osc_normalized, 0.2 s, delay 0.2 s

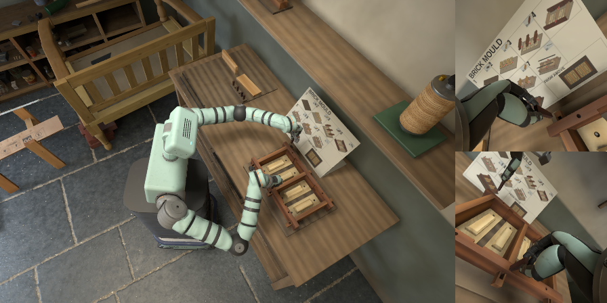R 537 -36 163, 6 3 -100, 95 30 6, 8, tips 13 26 104, 18 49 106, 4 44 104. L 663 246 165, -6 -4 -100, -75 -66 7, 6, tips 13 -28 105, 18 -51 106, 4 -41 104. Base. Camera 325 -555 1388, -1 50 -87, 100 3 0

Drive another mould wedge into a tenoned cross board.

[-0.013, -0.011, -0.030, 0.008, 0.000, -0.021, 1.00, 0.000, 0.000, 0.000, 0.000, 0.000, 0.000, 0.000, 0.000, 0.000, 0.001, 0.001, -0.036, -0.007, -0.003, 0.014, 1.00, 0.000, 0.000, 0.000, 0.000, 0.000, 0.000, 0.000, 0.000, 0.000, 0.000, 0.000, 0.000]
